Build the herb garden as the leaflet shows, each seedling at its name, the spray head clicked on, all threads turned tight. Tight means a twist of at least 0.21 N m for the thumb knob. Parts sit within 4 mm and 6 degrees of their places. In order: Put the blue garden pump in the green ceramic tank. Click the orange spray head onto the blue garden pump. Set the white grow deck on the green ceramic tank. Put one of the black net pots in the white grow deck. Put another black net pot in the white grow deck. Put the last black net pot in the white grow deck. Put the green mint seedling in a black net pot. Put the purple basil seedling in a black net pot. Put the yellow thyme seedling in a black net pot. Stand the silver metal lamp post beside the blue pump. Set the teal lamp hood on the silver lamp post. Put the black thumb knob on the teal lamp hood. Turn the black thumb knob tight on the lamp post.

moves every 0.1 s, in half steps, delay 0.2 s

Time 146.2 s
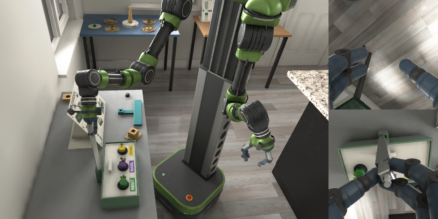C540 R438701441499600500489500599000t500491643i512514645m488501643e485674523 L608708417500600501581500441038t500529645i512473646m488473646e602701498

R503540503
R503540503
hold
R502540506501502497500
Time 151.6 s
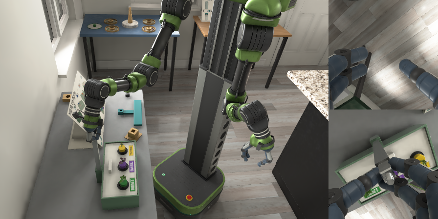C540 R439708440495599514523488596000t500492644i512515647m488500643e490674520 L608708417500600501581500441038t500529645i512473646m488473646e602701498

R500512504
R502514504
R501514502
R501514502
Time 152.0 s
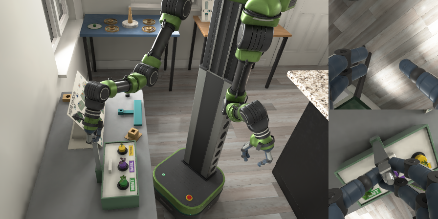C540 R439710440495599514523488596000t500492644i512514647m488500643e491675520 L608708417500600501581500441038t500529645i512473646m488473646e602701498

R501512502
R502512504
R502512504
R502512504
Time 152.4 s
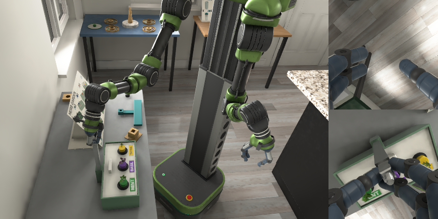C540 R439713440495599514523487596000t500492644i512514647m488500643e491675521 L608708417500600501581500441038t500529645i512473646m488473646e602701498

R501512502
R501508502
hold
hold
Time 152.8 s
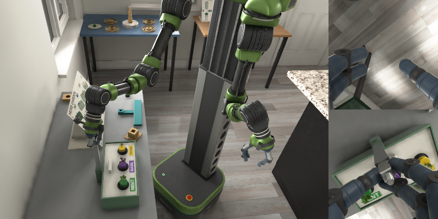C540 R439716440495599514523488596000t500492644i512514646m488500643e491676521 L608708417500600501581500441038t500529645i512473646m488473646e602701498

R500504504t500507498i500486495
Rt500502499i500495498m500499499
R500502504t500499500i500501500m500501500
Rt500498500i500502500m500502500
Rt500497500i500503500m500504500
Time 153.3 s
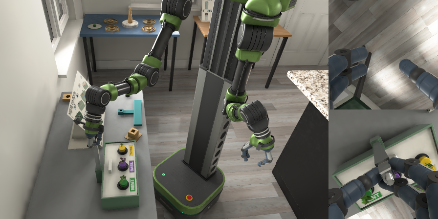C540 R439716440494599514523488596000t500491644i512515647m488500643e491676521 L608708417500600501581500441038t500529645i512473646m488473646e602701498

Rt500496500i500504500m500505501
Rt500486501i500512500m500522503
Rt500479501i500519499m500531503
Rt500482501i500514500m500534502
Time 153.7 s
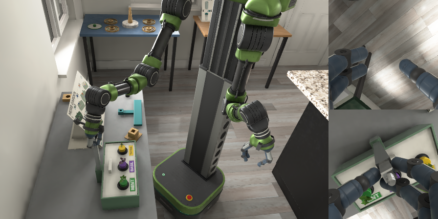C540 R439716440495599514523488596006t500488644i512519647m488503643e491676521 L608708417500600501581500441038t500529645i512473646m488473646e602701498

Ri500505500m500517501
R501498502m500504500
Ri500499500m500498501
hold
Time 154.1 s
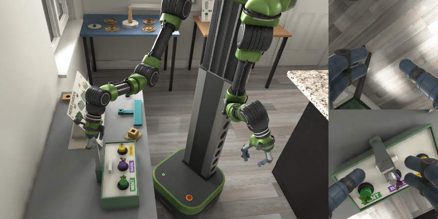C540 R439716440495599514523488596050t500468645i512534647m488536646e491676521 L608708417500600501581500441038t500529645i512473646m488473646e602701498

R501494502t500499500
R501486502m500499500
R501460502
R500432504
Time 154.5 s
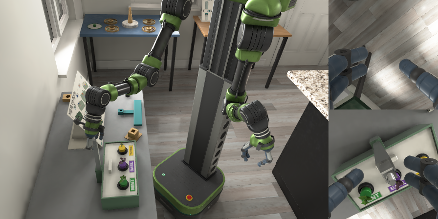C540 R439716440495599514523487596050t500466645i512533647m488534647e491676521 L608708417500600501581500441038t500529645i512473646m488473646e602701498

R503398516
R506386534499498498500
R513424575498496496500
R518480612497494497500
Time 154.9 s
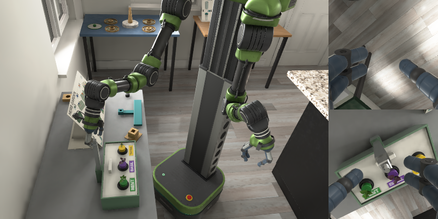C540 R439707440494599514523488596050t500466645i512533647m488533647e490675520 L608708417500600501581500441038t500529645i512473646m488473646e602701498

R522536641498492496500
R525562648498490496500
R525574648498490496500
R524580646498490496500
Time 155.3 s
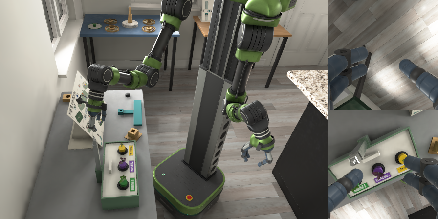C540 R442699455495599512520490597050t500466645i512533647m488533647e492682529 L608708417500600501581501441038t500529645i512473646m488473646e602701498

R525578644497492497500
R525578644497492497500
R525576644497492497500
R525576644498490496500
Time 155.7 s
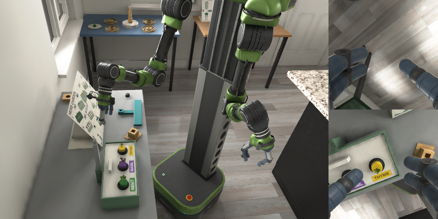C540 R446712480496599510515491599050t500466645i512533647m488533647e502694549 L608708417500600501581500441038t500529645i512473646m488473646e602701498

R525576644498490496500
R527576643498490496500
R526576641497492497500
R526576641497492497500
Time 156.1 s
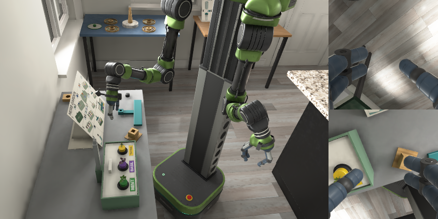C540 R450725504497600507509493599050t500466645i512533647m488533647e516700568 L608708417500600501581500441038t500529645i512473646m488473646e602701498

R524576642497492499500
R524576642497490499500
R524576642497490499500
R526576641497490499500
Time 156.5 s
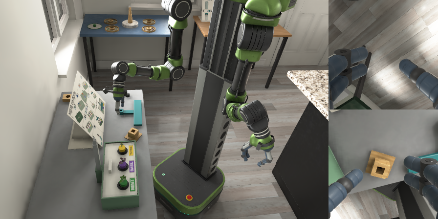C540 R454738528499600504504496600050t500466645i512533647m488533647e532700579 L608708417500600501581500441038t500529645i512473646m488473646e602701498

R526576641497492499500
R526580641499492498500
R523588634499490498500
R522596621499490498500
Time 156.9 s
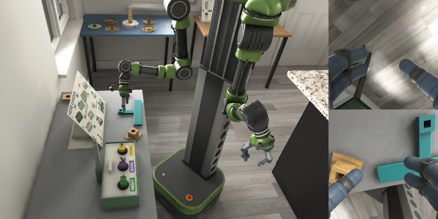C540 R459753555499600501498499600050t500466645i512533647m488533647e545699576 L608708417500600501581500441038t500529645i512473646m488473646e602701497

R516592589499492498500
R509578555
R505550526
R500524511502498499500
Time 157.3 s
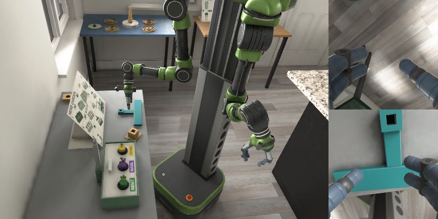C540 R462766572500600499493501600050t500466645i512533647m488533647e544699571 L608708417500600501581500441038t500529645i512473646m488473646e602701497

hold
hold
hold
R501528502t500504500i500496500m500496500
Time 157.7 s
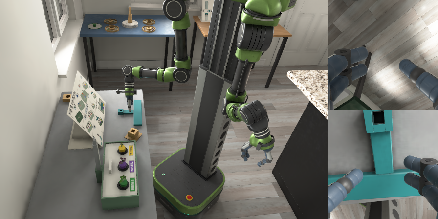C540 R462773575500600500492500600050t500466645i512533647m488533647e542699571 L608708417500600501581500441038t500529645i512473646m488473646e602701497

R503554501i500495500m500495500
R503564501t500504500i500495500m500495500
R503552501t500504500i500495500m500495500
R501530502501500502500t500504500i500495500m500495500
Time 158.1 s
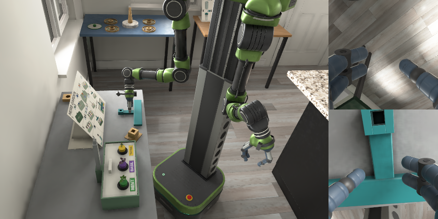C540 R463778575501600500492500600044t500469645i512530647m488530647e541699571 L608708417500600501581500441038t500529645i512473646m488473646e602701497

Rt500504500i500495500m500495500
Rt500504500i500495500m500495500
Rt500504500i500495500m500495500
Rt500504500i500495500m500495500
